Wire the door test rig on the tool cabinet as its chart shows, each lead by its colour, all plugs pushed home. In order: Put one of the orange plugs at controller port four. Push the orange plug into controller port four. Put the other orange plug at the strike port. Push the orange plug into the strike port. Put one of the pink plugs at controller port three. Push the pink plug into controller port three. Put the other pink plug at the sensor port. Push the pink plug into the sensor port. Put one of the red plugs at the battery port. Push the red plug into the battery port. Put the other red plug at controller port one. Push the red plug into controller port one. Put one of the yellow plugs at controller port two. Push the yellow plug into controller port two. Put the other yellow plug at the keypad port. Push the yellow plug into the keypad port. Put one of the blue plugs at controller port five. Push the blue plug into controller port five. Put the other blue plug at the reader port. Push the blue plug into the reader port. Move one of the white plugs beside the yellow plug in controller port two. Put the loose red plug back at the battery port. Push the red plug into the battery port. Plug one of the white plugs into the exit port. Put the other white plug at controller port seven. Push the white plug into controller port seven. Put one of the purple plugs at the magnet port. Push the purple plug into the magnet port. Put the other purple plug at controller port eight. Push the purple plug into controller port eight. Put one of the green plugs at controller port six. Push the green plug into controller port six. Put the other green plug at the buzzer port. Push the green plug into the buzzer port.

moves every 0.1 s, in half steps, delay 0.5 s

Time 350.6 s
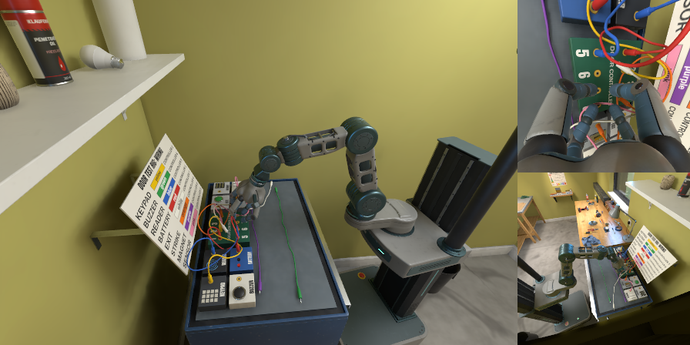C533 R480655416456590496430469564038t500471658i528500658m500528658r472500657e579579423

R487444433495510504500
R484466419494510502500
R484486413494510500500
R485500411495510497500
R487508416495510497500
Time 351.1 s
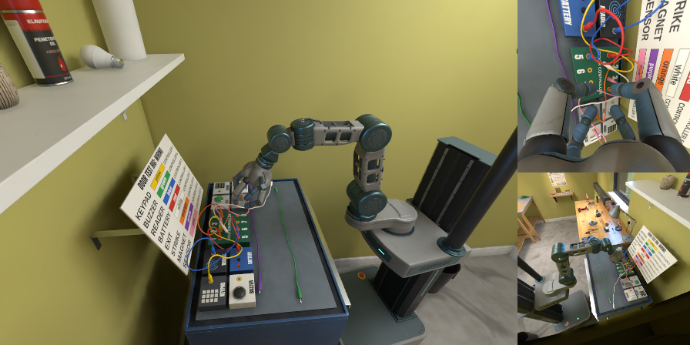C533 R484634412452588495433467567040t500470658i529500658m500530658r470500657e587577422

R490508434497508497500
R494506456498506499500
R497502480
hold
hold
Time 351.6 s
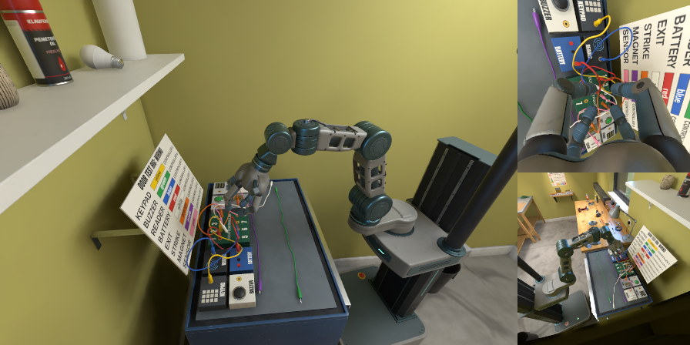C533 R481626391452587495440471574040t500470658i529500658m500530658r470500657e582579411

R500500500
hold
hold
hold
R498512501501500496500t500503499i495500498m500495498r504500499
